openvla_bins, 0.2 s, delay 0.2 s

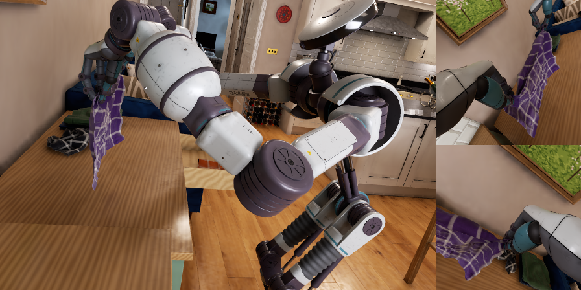R -385 -289 1220, -33 89 31, -94 -28 -19, 0, tips 19 49 154, 30 60 154, 10 62 155. L -319 -138 860, -29 85 43, 77 48 -43, 0, tips 22 -46 154, 30 -65 156, 5 -58 152. Base. Camera 1436, 15 -92 -35

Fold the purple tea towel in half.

128 128 128 128 128 128 0 128 128 128 128 128 128 128 128 128 128 128 128 128 128 128 0 128 128 128 128 128 128 128 128 128 129 128 128
